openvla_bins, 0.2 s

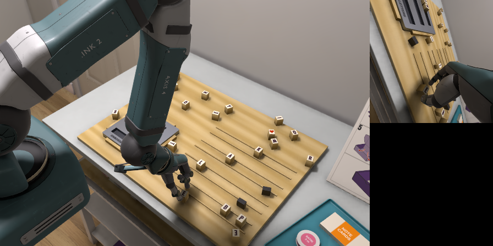R -5 173 953, 28 86 43, 41 -51 75, 18, tips 15 24 124, 15 70 125, 7 44 74. Base. Camera 1627, -1 -74 -68

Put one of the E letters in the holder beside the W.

128 133 132 128 128 128 48 128 128 128 128 128 128 128 128 128 128 128 128
